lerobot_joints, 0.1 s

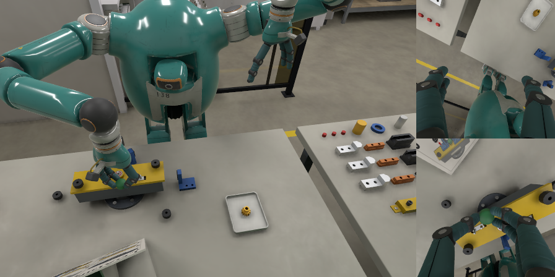R joints 93 59 -71 96 -86 92 -5, 490 -186 970, -3 -3 -100, -46 -89 4, 18, tips 0 -18 145, 12 16 146, -12 18 146. L joints 110 95 -60 128 -55 103 -1, 300 270 1152, 1 0 -100, 42 -91 1, 126, tips 0 75 145, 12 -74 147, -12 -74 147. Torso joints 469. Base. Camera 939 -50 1548, -69 15 -70, 20 98 2
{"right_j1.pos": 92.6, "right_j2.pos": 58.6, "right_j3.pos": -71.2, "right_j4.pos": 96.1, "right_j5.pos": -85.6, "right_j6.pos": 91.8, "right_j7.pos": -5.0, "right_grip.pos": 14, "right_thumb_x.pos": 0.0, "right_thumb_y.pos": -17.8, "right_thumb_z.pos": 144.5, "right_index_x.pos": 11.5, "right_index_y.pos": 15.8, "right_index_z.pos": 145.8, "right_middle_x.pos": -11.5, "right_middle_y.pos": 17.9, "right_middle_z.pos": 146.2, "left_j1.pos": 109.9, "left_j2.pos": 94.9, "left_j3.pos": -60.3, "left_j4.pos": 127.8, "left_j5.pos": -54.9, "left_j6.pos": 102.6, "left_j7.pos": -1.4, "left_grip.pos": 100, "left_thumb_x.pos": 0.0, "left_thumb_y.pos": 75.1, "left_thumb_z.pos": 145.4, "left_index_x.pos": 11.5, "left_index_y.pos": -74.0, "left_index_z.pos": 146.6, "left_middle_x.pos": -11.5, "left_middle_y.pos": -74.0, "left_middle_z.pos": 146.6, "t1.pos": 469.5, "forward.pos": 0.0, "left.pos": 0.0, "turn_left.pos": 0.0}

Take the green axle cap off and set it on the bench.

{"right_j1.pos": 92.9, "right_j2.pos": 56.7, "right_j3.pos": -71.7, "right_j4.pos": 92.0, "right_j5.pos": -85.4, "right_j6.pos": 91.8, "right_j7.pos": 19.8, "right_grip.pos": 2, "right_thumb_x.pos": 0.0, "right_thumb_y.pos": 5.4, "right_thumb_z.pos": 133.2, "right_index_x.pos": 11.5, "right_index_y.pos": -1.4, "right_index_z.pos": 138.6, "right_middle_x.pos": -11.5, "right_middle_y.pos": -2.5, "right_middle_z.pos": 137.9, "left_j1.pos": 109.9, "left_j2.pos": 94.9, "left_j3.pos": -60.3, "left_j4.pos": 127.8, "left_j5.pos": -54.9, "left_j6.pos": 102.6, "left_j7.pos": -1.4, "left_grip.pos": 100, "left_thumb_x.pos": 0.0, "left_thumb_y.pos": 75.1, "left_thumb_z.pos": 145.4, "left_index_x.pos": 11.5, "left_index_y.pos": -74.0, "left_index_z.pos": 146.6, "left_middle_x.pos": -11.5, "left_middle_y.pos": -74.0, "left_middle_z.pos": 146.6, "t1.pos": 469.5, "forward.pos": 0.0, "left.pos": 0.0, "turn_left.pos": 0.0}
